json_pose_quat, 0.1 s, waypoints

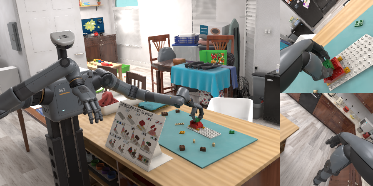R 495 -102 409, 0 0 -100, 100 0 0, 96, tips 17 -13 122, 29 106 123, 6 107 125, -18 107 121. L 355 744 83, -1 0 -100, -14 -99 0, 26, tips 16 -26 123, 25 -68 124, 6 -68 124, -13 -42 57. Base. Camera 1560 -650 862, -76 58 -30, 63 78 -8
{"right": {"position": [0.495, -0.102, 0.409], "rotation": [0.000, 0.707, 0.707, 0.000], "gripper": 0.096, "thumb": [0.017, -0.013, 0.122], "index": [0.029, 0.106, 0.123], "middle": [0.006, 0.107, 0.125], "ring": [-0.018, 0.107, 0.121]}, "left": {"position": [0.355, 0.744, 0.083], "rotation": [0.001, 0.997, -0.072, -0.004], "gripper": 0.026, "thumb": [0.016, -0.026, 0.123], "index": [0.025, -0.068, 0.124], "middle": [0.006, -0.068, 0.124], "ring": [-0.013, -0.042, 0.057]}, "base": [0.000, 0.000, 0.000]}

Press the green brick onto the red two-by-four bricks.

{"left": {"position": [0.353, 0.744, 0.078], "gripper": 0.011, "thumb": [0.020, -0.053, 0.114], "index": [0.025, -0.054, 0.120], "middle": [0.006, -0.053, 0.119], "ring": [-0.013, -0.041, 0.057]}}
